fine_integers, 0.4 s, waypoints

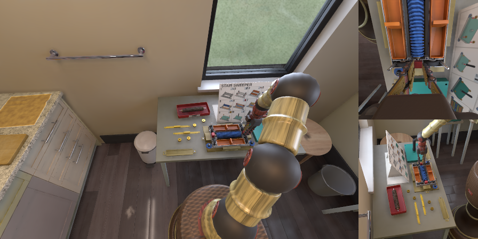R 464 -427 74, 0 0 -100, 98 -19 0, 22. Base. Camera 43 166 951, 58 -16 -80, -27 -96 0
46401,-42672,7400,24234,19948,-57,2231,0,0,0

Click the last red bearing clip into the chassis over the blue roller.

46422,-41938,5961,24277,19939,2,1249,8,6,4
